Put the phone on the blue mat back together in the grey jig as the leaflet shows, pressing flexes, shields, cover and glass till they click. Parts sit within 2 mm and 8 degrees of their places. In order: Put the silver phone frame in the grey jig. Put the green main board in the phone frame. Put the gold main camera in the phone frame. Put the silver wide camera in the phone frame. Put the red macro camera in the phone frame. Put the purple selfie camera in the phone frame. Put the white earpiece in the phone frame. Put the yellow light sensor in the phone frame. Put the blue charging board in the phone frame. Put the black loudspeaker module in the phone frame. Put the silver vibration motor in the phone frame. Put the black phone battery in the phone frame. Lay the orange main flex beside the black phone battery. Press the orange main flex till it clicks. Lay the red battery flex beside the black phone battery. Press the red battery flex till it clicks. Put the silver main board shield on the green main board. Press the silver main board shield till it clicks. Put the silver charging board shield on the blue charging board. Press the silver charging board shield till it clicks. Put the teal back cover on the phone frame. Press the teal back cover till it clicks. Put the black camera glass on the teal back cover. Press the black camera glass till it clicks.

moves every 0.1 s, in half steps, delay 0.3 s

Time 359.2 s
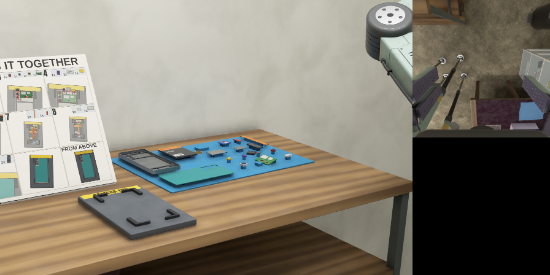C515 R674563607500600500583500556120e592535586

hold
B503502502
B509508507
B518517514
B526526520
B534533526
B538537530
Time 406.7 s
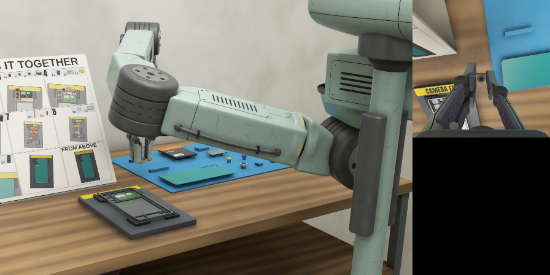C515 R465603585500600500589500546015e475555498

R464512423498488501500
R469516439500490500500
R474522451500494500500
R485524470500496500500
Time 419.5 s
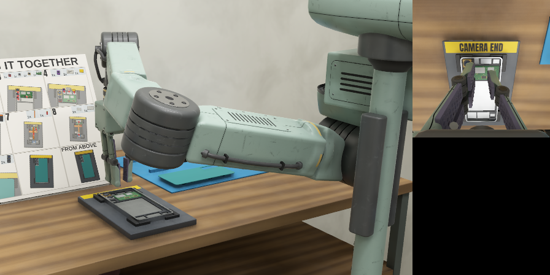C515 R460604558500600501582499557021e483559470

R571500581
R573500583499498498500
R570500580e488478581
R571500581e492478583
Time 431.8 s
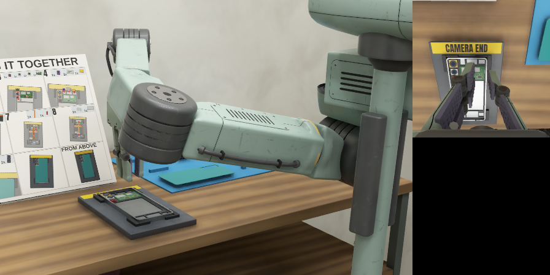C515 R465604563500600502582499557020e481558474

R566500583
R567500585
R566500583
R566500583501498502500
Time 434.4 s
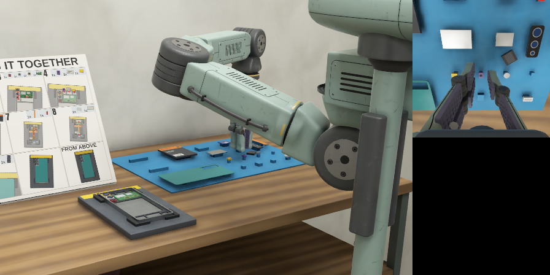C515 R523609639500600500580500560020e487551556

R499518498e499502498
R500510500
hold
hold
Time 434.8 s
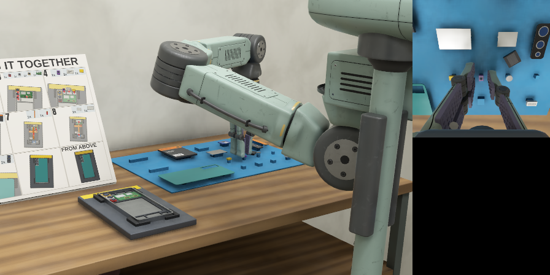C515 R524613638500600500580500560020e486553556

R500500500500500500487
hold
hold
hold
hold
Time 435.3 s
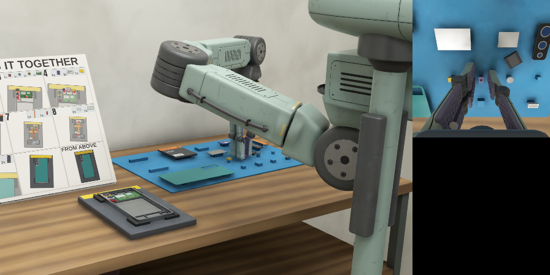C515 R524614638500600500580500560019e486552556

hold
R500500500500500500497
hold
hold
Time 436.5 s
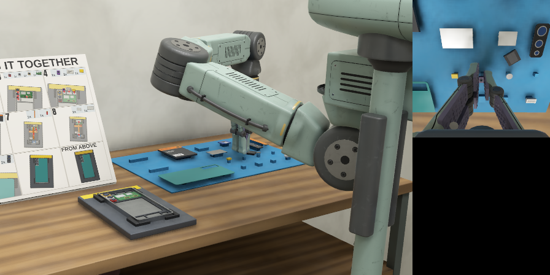C515 R523610638500600500580500560007e486551555

R427486420
R423492416
R425498414
R424500417499502498500
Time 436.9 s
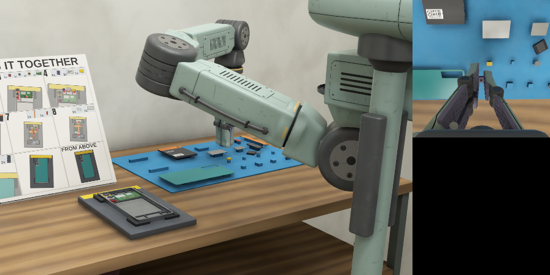C515 R510604624500600501581500559007e481548541

R423500416
R426500419e496504409
R426500416
R426500416
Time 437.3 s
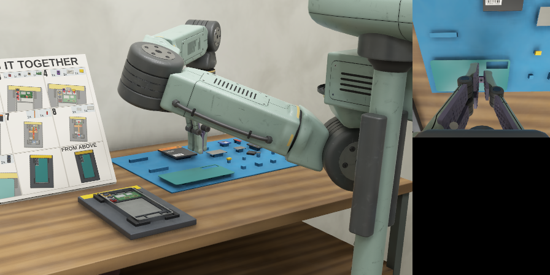C515 R494603606500600501581499558007e476549520

R424502417
R424502417498502501500
R424502417
R426504419
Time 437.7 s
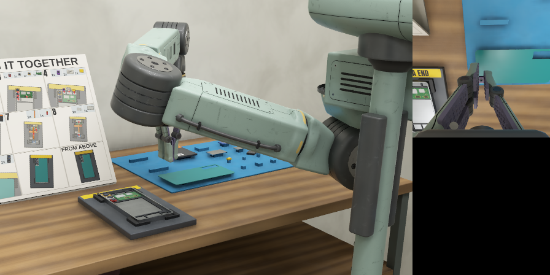C515 R479603588501600501581499558007e475551500

R432510426
R442514434
R453518445
R465522459
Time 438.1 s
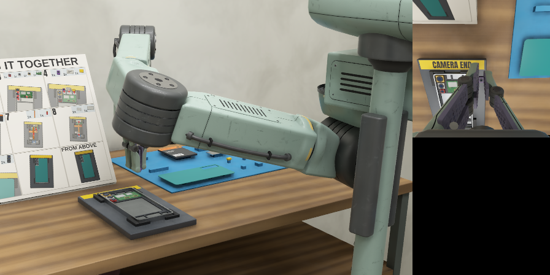C515 R463604571500600501582499558007e478555484

R479524478
R491522492
R499514498
hold
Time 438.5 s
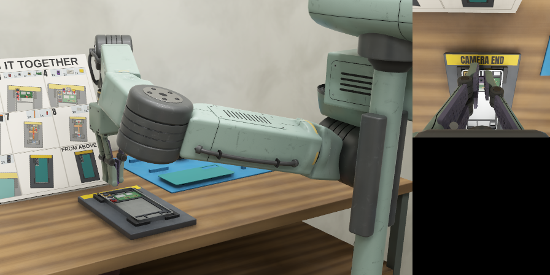C515 R454608560500600500582500558007e481559475

R500500500
hold
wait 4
R500502500501500502500
R500504500
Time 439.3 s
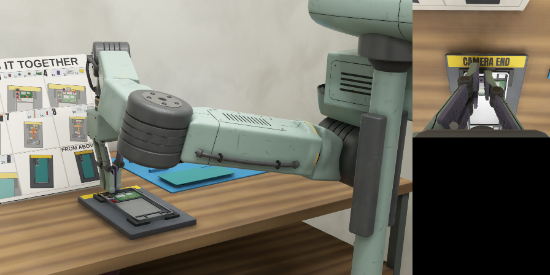C515 R453610560500600500582500558007e481560474

R500502500501500502500
R500502500
hold
hold
hold
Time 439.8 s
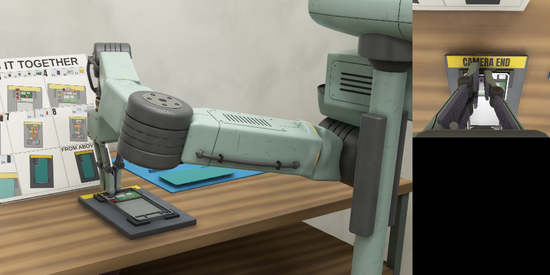C515 R453611560499600501582500558007e481561474

hold
R500500500500500500506
hold
hold
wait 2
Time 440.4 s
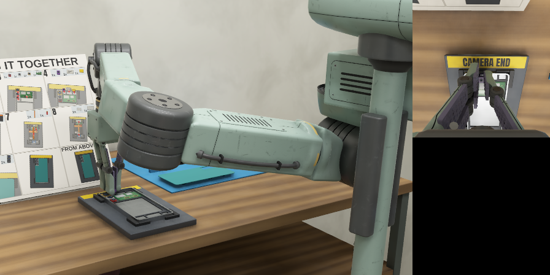C515 R453611560499600501582500558008e481561473

hold
R501486502
R507472505
R527468522
R548472541500500500518
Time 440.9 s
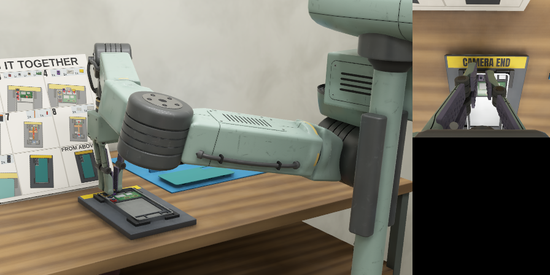C515 R453611560499600501582500558013e481561473

R569480560e490472540
R578488565
R585492569
R584496571500498500500
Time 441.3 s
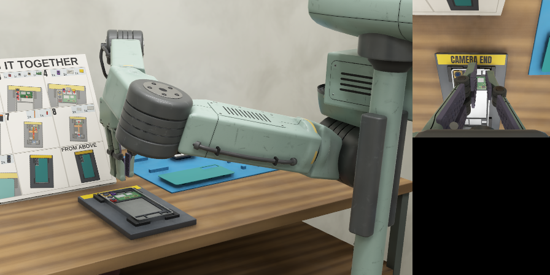C515 R460604566499600501582501558014e480557477

R585498572
R584500571
R585500572
R586500571500500497500
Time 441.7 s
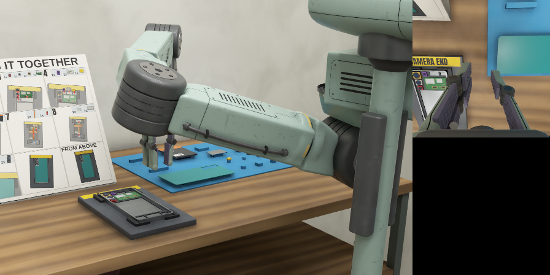C515 R478603580498600500581501558031e478552488

R585500569
R585500572
R584500571502498499500e511482590
R584500571e517482591
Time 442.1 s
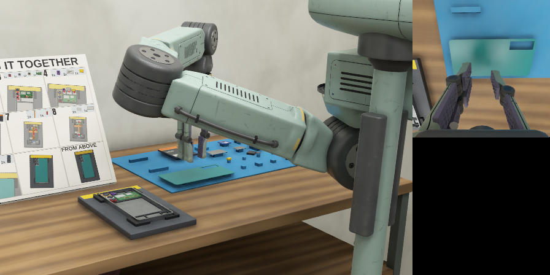C515 R496603595499600500581501558031e476549505

R582500569e519492594
R584500571e517520601
R585500572e523526604
R586502571e534512599
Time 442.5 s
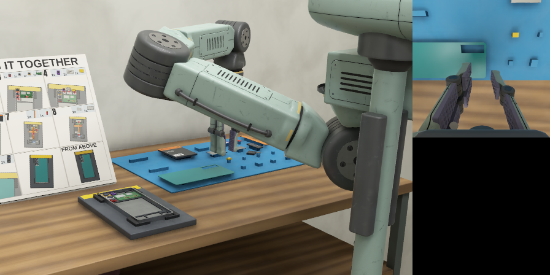C515 R514603611499600500581501559031e478545525

R584502571500498500500
R581504568
R574506563502500499500
R565510555502500499500
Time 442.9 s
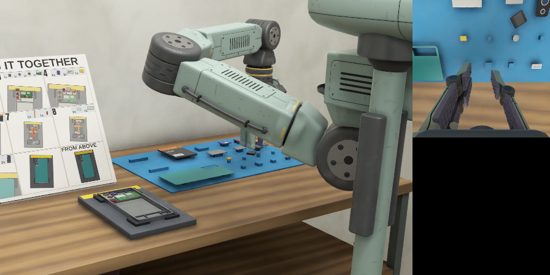C515 R532603626499600500581501559031e483548547

R553514544
R540518534
R525522521
R511522509
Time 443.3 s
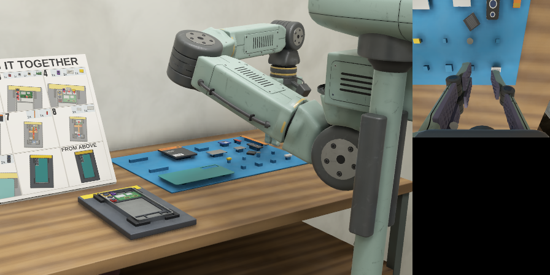C515 R547605638500600499580501560031e493548564

R501514502
hold
hold
hold
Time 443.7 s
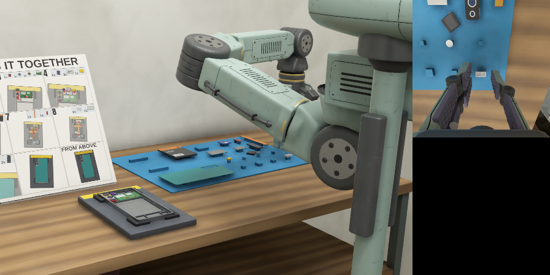C515 R551609642500600499580501560031e497551570

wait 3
R500510500
R500522497
R500524497
R499518498
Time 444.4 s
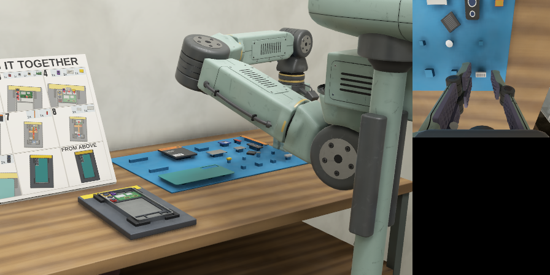C515 R551609642500600500580500560031e497551570

R498510501
hold
hold
R500500500500500500485
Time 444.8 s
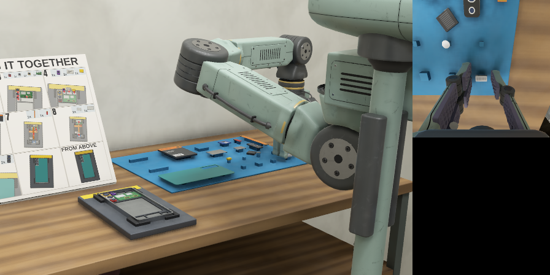C515 R551614642500600500580500560031e496553570

hold
hold
hold
hold
hold
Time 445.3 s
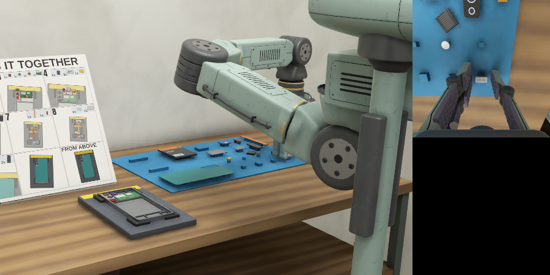C515 R551614642500600500580500560028e496553570

hold
R500500500500500500496
hold
hold
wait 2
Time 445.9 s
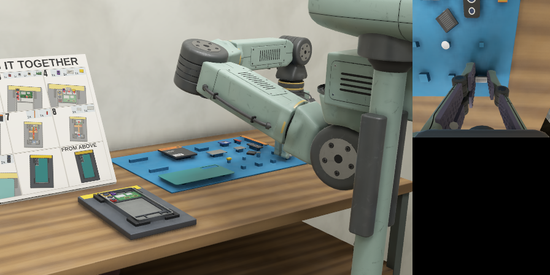C515 R551614642500600500580500560019e496553570

R500486500
R496472495
R480460483
R460458466
R439466450
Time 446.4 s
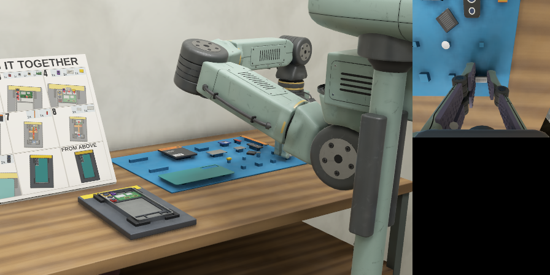C515 R551613642500600500580500560018e496553570

R424478438
R418488431
R418492431
R418496431499502498500
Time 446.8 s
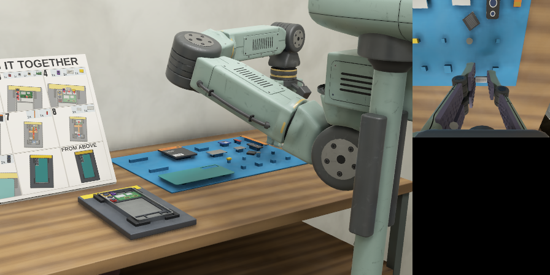C515 R544605635500600500580500560018e491549562

R418500431e463502403
R416502429e469504405
R418500431498500501500
R415500431
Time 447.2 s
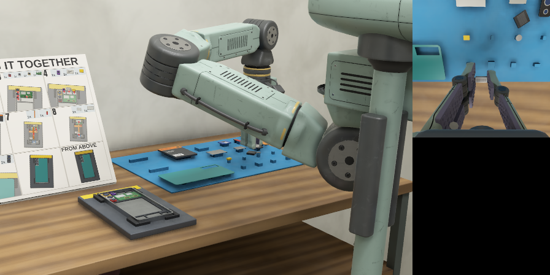C515 R526603621500600501580499559018e481549543

R415500431498502501500
R416500429
R416500429
R416500429
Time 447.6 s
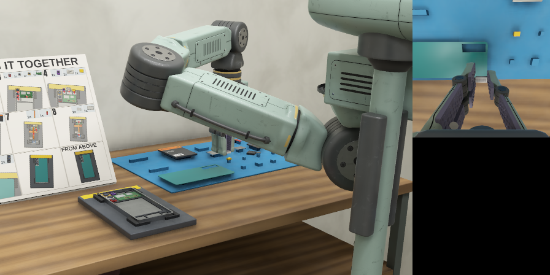C515 R509603606500600501581499559018e475551522

R418500431
R416500429
R416502429498502501500
R419504432
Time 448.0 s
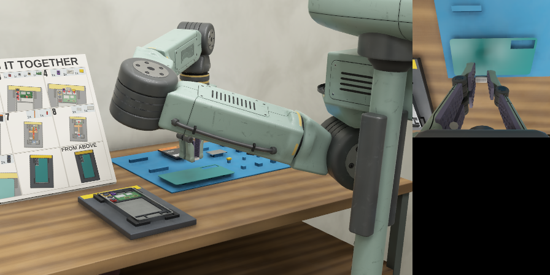C515 R491603591501600500581499558018e474555503

R420506434
R425508440
R438512448
R449518459
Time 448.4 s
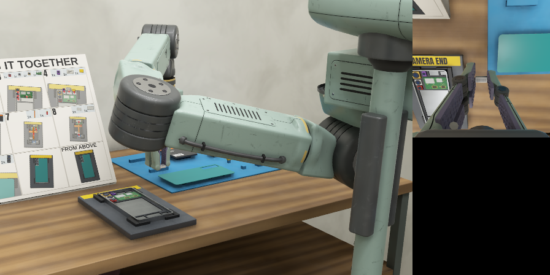C515 R474603576500600500582500558018e476559487

R463522469
R479524481
R491520492
R499512498500502500500
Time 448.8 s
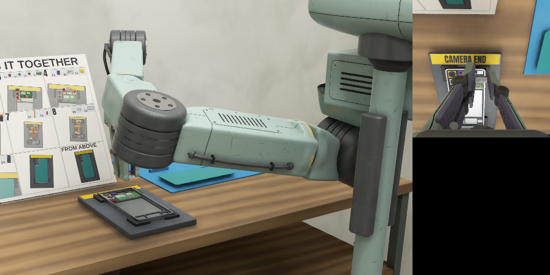C515 R460606565500600500582500558018e479562478

hold
hold
hold
hold
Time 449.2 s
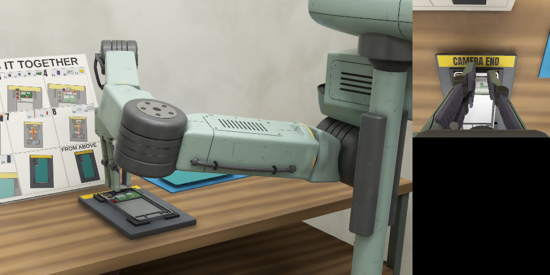C515 R457610562500600500582500557018e479565476

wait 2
R500502500
R500502500501498502500
R500502500
R500502500
hold
R500502500503500500500
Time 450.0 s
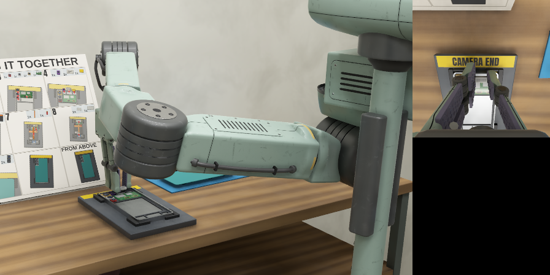C515 R457610562500600500582500558018e479565476

R500502500
R500502500500500500500
R500500500
hold
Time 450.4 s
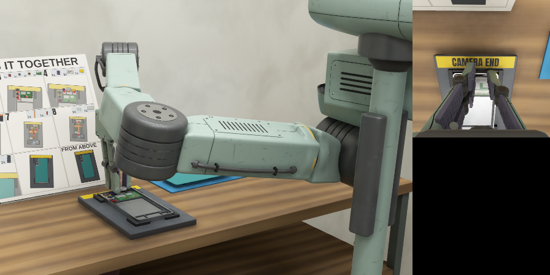C515 R457611562499600501582500558018e479565475

hold
R500500500500500500510
R500500500500500500506
hold
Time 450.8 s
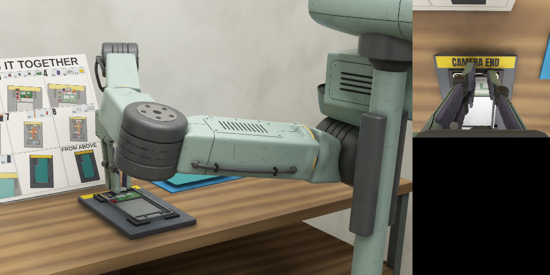C515 R457611562499600501582500558018e479565475

hold
hold
hold
hold
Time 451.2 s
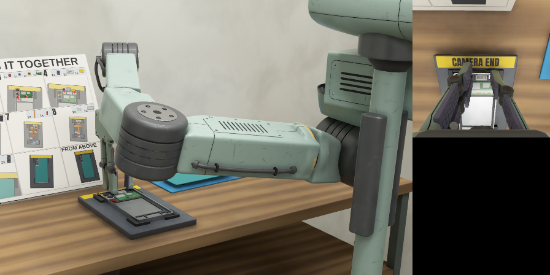C515 R457611562499600501582500558029e479565475

hold
R501486502
R505474506
R521470524
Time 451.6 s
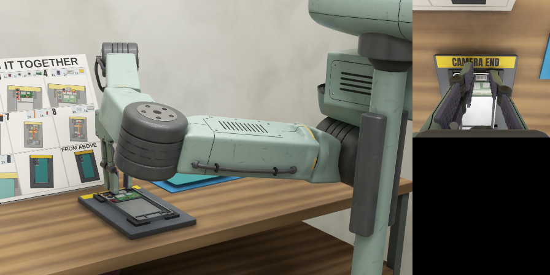C515 R457611562499600501582500558025e479565475

R537472547
R553480565
R563486578500498500500
R570492582e484476574
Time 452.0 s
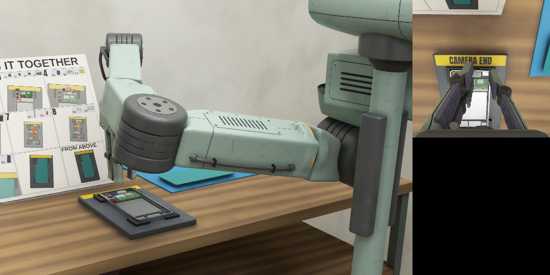C515 R460606566499600501582500558025e479563477

R567496582e488474578
R570500582e489482580
R570500582
R568500584500498500500
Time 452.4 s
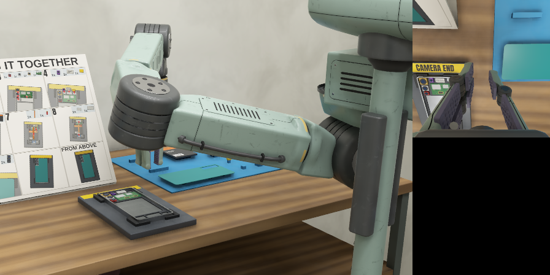C515 R473603582499600501581500558025e475558490

R568500584
R568500584
R567500582502500499500
R568502584
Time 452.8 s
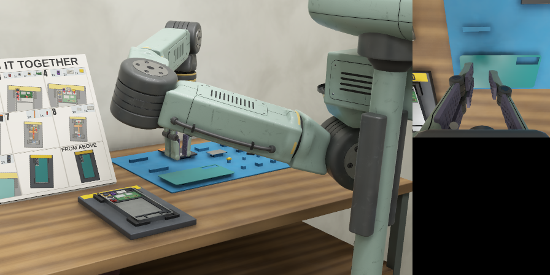C515 R488603599499600500581501559025e474555508

R567506579
R561508572500498500500
R553510563
R540514550
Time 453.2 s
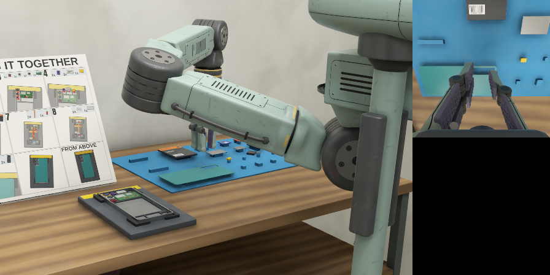C515 R502603617500600500581500559025e476553528

R531518539502500499500
R517520523
R509520511
R503514503
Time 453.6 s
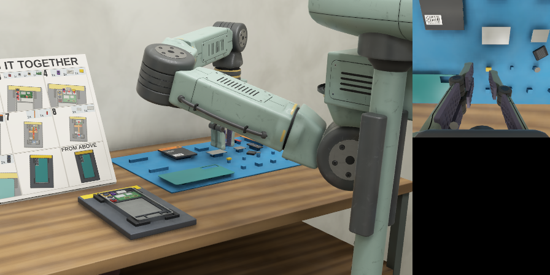C515 R512606629499600499580501560025e480553544

R502506499
hold
hold
hold
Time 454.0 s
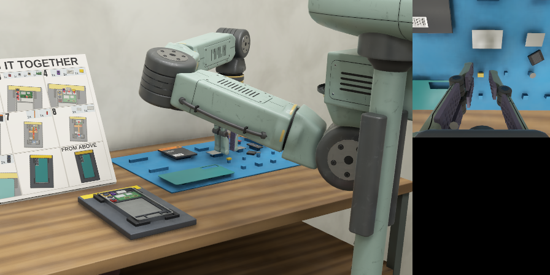C515 R514609632500600500580500560025e481555548

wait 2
R500512500
R499522498
R499524498500498500500
R500518500
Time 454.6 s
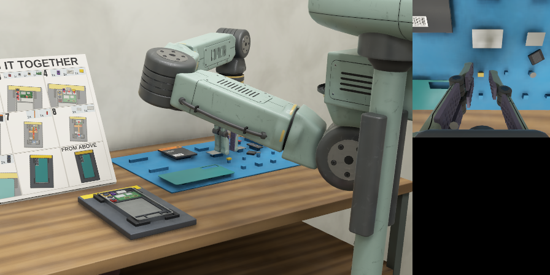C515 R514609631500600500580500560025e481555547

R500510500
hold
hold
R500500500500500500485
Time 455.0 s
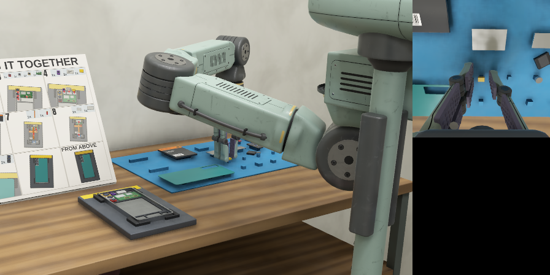C515 R514614631500600500579500561025e480557547

hold
hold
hold
R500500500500500500497
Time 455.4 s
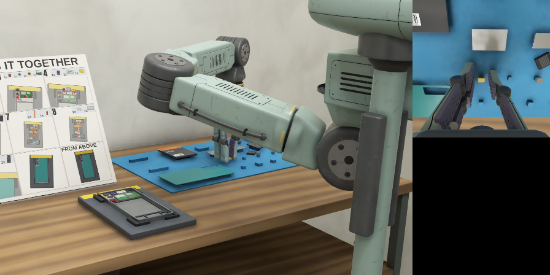C515 R514614631500600500579500561020e480557547

hold
hold
R500486500
R497472497
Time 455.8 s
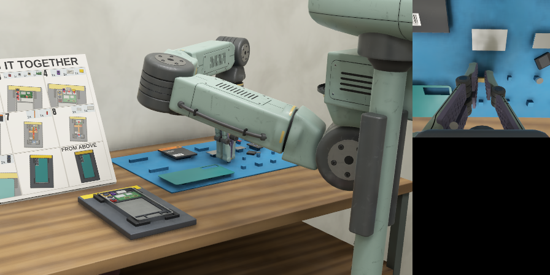C515 R514614631500600500579500561011e480557547

R486462480
R472460464500502500500
R452464444
R441474427
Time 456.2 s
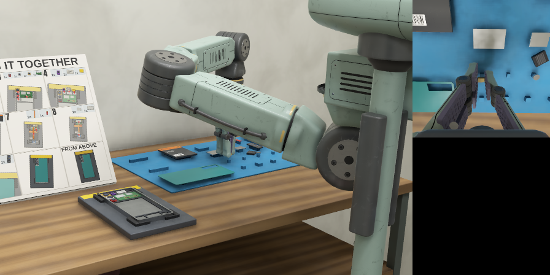C515 R513610631500600500580500561010e481556547

R436486421
R434492419
R434496419499502498500
R434500417
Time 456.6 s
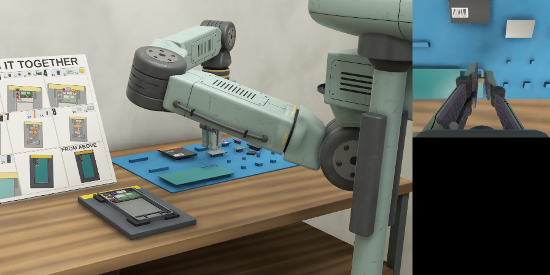C515 R503604618500600501580500560010e477553534

R436502418498502501500
R433500418498502501500
R433500418
R434502419
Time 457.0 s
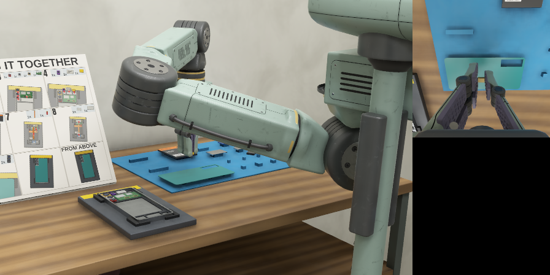C515 R489603600501600501581499559010e474555514

R434504419
R437506422498502501500
R442510429e517508436
R451514439
